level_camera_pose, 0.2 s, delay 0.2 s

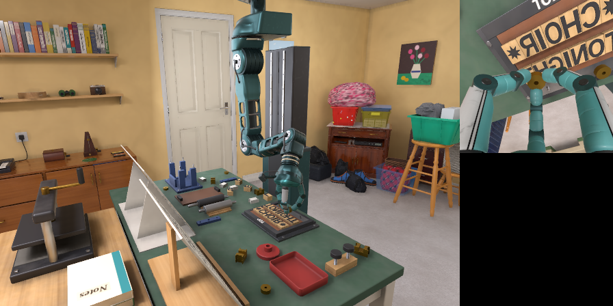R 193 449 909, 1 100 3, 43 -3 90, 20, tips 0 -17 152, 16 9 153, -17 10 152. Base. Camera 526, -1 26 97, 100 3 0
R548612477501600503543497590020t500500500i500500500m500500500 B500500500

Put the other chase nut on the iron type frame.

R530612467502600505583496556005t500508496i488496495m512493494
